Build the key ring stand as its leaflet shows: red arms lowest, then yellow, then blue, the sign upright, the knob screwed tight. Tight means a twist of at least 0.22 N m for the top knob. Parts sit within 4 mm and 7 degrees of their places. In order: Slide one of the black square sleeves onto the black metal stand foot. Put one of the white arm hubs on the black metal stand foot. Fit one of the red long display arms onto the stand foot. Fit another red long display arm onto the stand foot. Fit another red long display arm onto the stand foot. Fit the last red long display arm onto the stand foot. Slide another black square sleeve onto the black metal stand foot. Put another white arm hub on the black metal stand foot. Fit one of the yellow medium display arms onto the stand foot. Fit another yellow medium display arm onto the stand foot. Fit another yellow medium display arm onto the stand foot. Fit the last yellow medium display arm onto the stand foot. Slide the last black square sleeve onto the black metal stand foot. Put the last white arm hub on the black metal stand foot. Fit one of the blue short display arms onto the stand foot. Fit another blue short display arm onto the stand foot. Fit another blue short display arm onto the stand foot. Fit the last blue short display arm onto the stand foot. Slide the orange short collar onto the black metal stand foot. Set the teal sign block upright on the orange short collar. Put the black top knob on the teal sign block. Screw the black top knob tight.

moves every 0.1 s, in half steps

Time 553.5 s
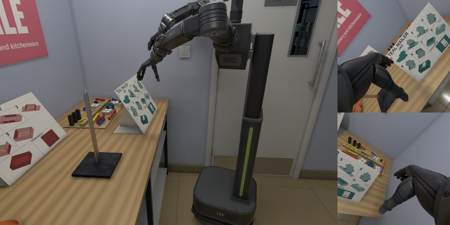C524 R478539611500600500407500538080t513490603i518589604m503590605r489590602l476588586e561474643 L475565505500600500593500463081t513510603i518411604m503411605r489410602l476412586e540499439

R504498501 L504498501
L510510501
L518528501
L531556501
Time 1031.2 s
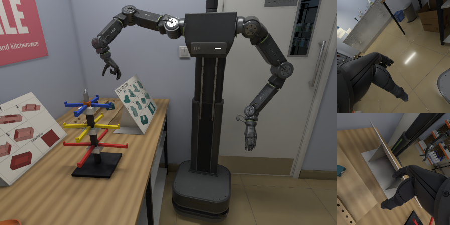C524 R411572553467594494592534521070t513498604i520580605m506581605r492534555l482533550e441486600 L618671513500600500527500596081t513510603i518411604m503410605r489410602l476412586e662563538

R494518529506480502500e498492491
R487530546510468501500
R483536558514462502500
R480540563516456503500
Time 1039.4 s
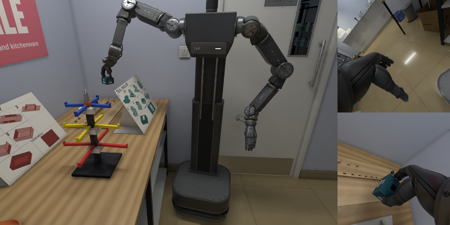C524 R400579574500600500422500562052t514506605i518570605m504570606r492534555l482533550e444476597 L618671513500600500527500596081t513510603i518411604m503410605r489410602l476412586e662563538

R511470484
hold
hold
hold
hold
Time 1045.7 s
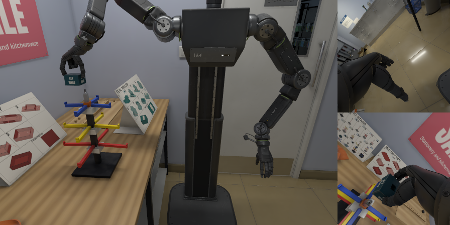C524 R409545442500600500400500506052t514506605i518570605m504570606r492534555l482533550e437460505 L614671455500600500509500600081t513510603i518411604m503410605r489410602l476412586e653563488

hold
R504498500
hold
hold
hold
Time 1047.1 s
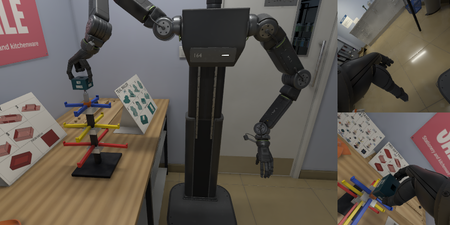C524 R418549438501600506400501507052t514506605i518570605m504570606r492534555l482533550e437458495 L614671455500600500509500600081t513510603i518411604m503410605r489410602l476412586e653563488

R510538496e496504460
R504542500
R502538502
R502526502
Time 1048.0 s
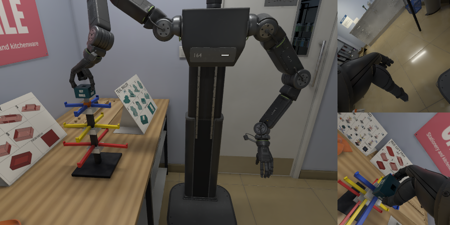C524 R418556438502600507400501507052t514506605i518571605m504570606r492534555l482533550e434461489 L614671455500600500509500600081t513510603i518411604m503410605r489410602l476412586e653563488

R502518502500508500500
R502526502500510500500
R502528502500512500500
R502524502
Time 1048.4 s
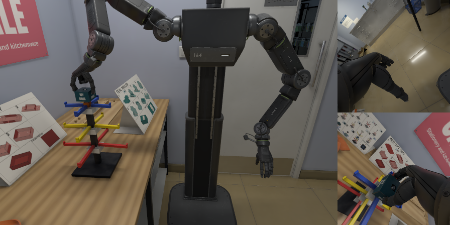C524 R418560438502600507401501513052t514506605i518571605m504571606r492534555l482533550e433464487 L614671455500600500509500600081t513510603i518411604m503410605r489410602l476412586e653563488

R502520502
R502514500
hold
hold
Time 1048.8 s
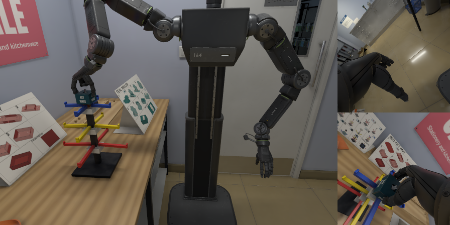C524 R418563438502600507401501514052t514506605i518571605m504571606r492534555l482533550e431466485 L614671455500600500509500600081t513510603i518411604m503410605r489410602l476412586e653563488

hold
Rt499501500i500500501m499500500
Rt500501500i500500501m499500500
Rt500499500i500500499m501500500
Ri500500499m501501500
Rt500498500i500501499m500501500
Rt500497500i500502500m500502500
R502498502t500494500i500506501m500506500
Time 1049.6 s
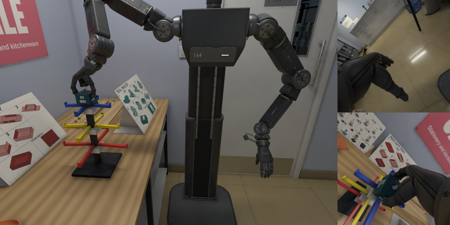C524 R418563438502600507401501514056t513504605i518573604m504573606r492534555l482533550e431466485 L614671455500600500509500600081t513510603i518411604m503410605r489410602l476412586e653563488

Rt500496500i501506501m501506500
hold
Rm501502499
Rt499500500i501500500
hold
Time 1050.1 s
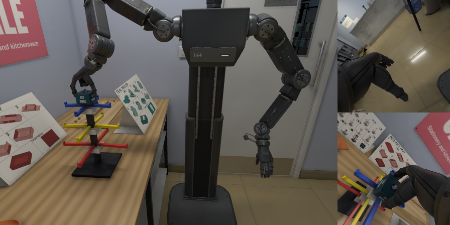C524 R418563438502600507401501514066t512500605i520579605m505579605r492534555l482533550e431466485 L614671455500600500509500600081t513510603i518411604m503410605r489410602l476412586e653563488

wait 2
R502496502
R500478500
R500456498
R500444498
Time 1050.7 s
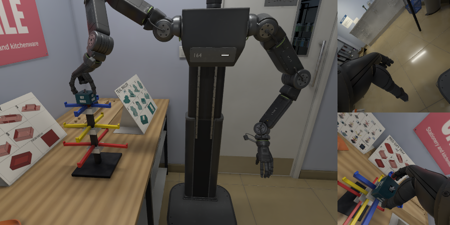C524 R418559437502600507401501514066t512500605i520579605m505579605r492534555l482533550e432464486 L614671455500600500509500600081t513510603i518411604m503410605r489410602l476412586e653563488

R502444498
R502460500
hold
hold
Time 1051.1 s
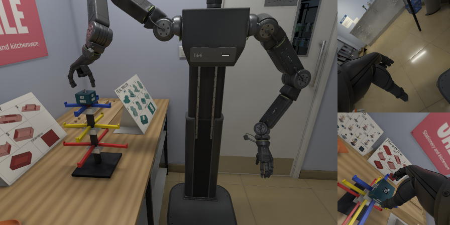C524 R418553437502600506401501514066t512500605i520579605m505579605r492534555l482533550e435460489 L614671455500600500509500600081t513510603i518411604m503410605r489410602l476412586e653563488

hold
hold
hold
R492482514500502500500t500502500i500497500m500497500
R482466526502504500500t500508500i500495500m500495500
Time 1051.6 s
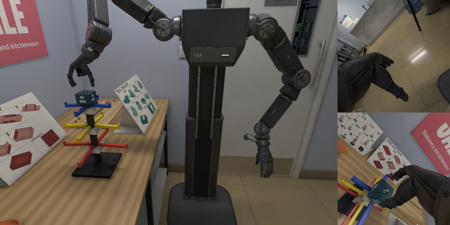C524 R418552438502600507401501514064t512501605i520577605m505578605r492534555l482533550e435460489 L614671455500600500509500600081t513510603i518411604m503410605r489410602l476412586e653563488

R466448546502508500500t500509500i500495500m500495500
R450438564504510500500t500504500i500495500m500495500
R432440580504514500500t500503500i500495500m500495500
R416448592502518500500t500499500i500499500m500499500e526488584
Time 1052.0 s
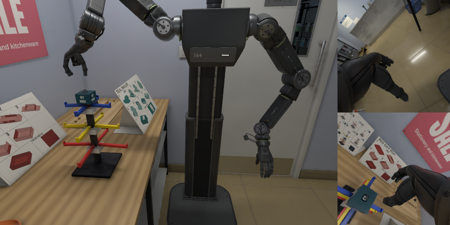C524 R409543448503600508402501520051t513507605i520571605m505572605r492534555l482533550e441454498 L614671455500600500509500600081t513510603i518411604m503410605r489410602l476412586e653563488

R406466598502520500500t501510499i500496500m500496500e516502578
R400484602502522502500t500501500i500498500m500498500e508508564
R398502604502522502500t500509499i500494499m500494499
R398512606502522504500t500497500i501500500m500499500
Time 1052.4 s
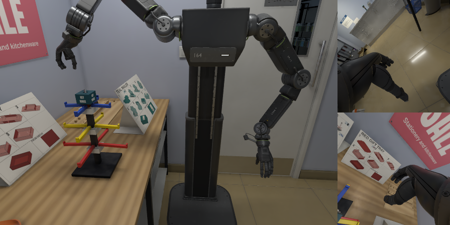C524 R394540464504600508405502531041t513513604i520567605m505568605r492534555l482533550e443455510 L614671455500600500509500600081t513510603i518411604m503410605r489410602l476412586e653563488

R400522608502520504500i500501500
R404526608502520504500
R408532612500520504500t500498500
R410532614500518504500
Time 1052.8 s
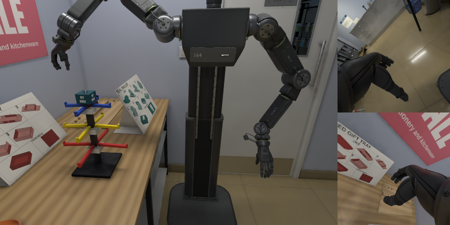C524 R379545481504600507409501542046t513510604i520569605m505569605r492534555l482533550e442458514 L614671455500600500509500600081t513510603i518411604m503410605r489410602l476412586e653563488

R414534618498516504500
R420534618498516504500
R424534622498514506500
R428532624498512506500
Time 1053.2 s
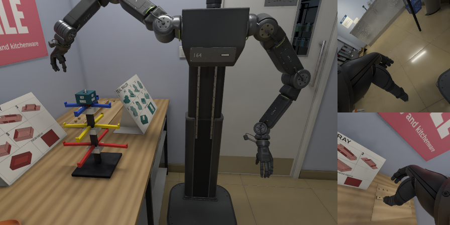C524 R366550500503600505413500549046t513510604i520569605m505569605r492534555l482533550e439463518 L614671455500600500509500600081t513510603i518411604m503410605r489410602l476412586e653563488

R430532626498510506500
R434532628498508504500
R436532628498508504500
R438532628498506504500
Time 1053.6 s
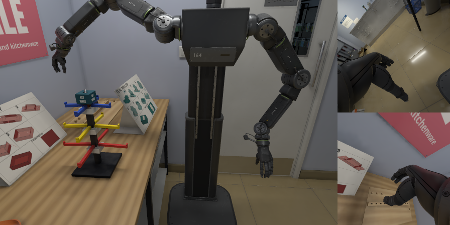C524 R355556521502600503415501553046t513510604i520569605m505569605r492534555l482533550e437470522 L614671455500600500509500600081t513510603i518411604m503410605r489410602l476412586e653563488

R442534626498504504500
R446534622498502504500
R452532610498502504500
R460530594
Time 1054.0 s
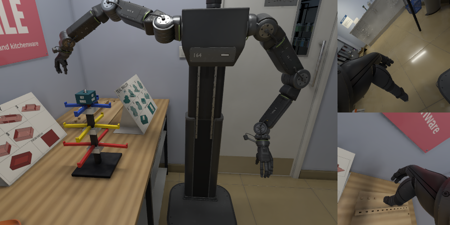C524 R347562540501600500416501555046t513510604i520569605m505569605r492534555l482533550e434482528 L614671455500600500509500600081t513510603i518411604m503410605r489410602l476412586e653563488

R468524574
R476518554500500502500
R486512532
hold
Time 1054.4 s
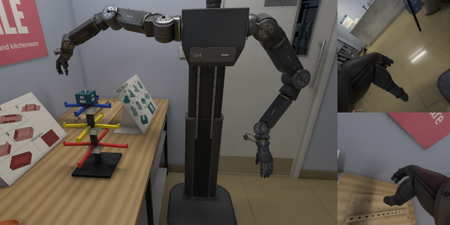C524 R343565549501600499416501555046t513510604i520569605m505569605r492534555l482533550e433492530 L614671455500600500509500600081t513510603i518411604m503410605r489410602l476412586e653563488

R498500506
R500498500502500502500
hold
hold
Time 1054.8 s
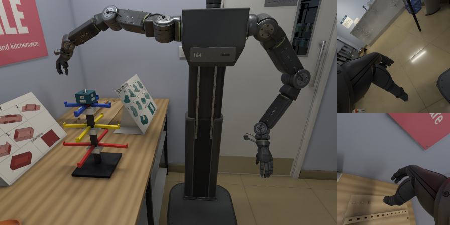C524 R343565549500600500416500555046t513510604i520569605m505569605r492534555l482533550e432493530 L614671455500600500509500600081t513510603i518411604m503410605r489410602l476412586e653563488

hold
hold
B495500500
B487500500
B478500500
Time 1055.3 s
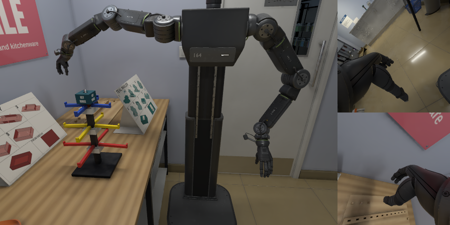C524 R343565551500600501416500555046t513510604i520569605m505569605r492534555l482533550e432492533 L614671457500600501509499600081t513510603i518411604m503410605r489410602l476412586e653563491

B469500500
B460500500
B454500500
B448501500
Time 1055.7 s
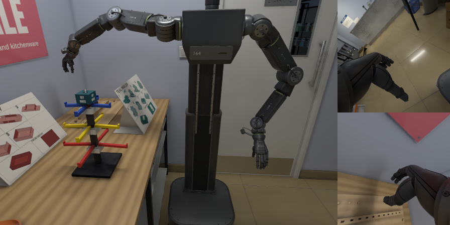C524 R345565568500600500416500555046t513510604i520569605m505569605r492534555l482533550e434492549 L616671474500600500509500600081t513510603i518411604m503410605r489410602l476412586e655563507

B444501500
B441500500
B440500499
B440500499
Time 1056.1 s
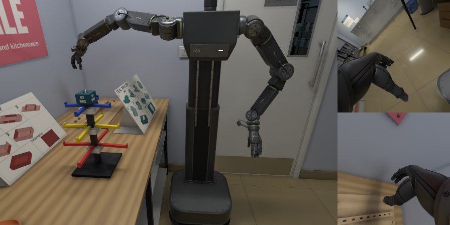C524 R347565594500600500416500555046t513510604i520569605m505569605r492534555l482533550e436492575 L618671500500600500509500600081t513510603i518411604m503410605r489410602l476412586e657563533

B441500500
B444500500
B449501500
B454501500
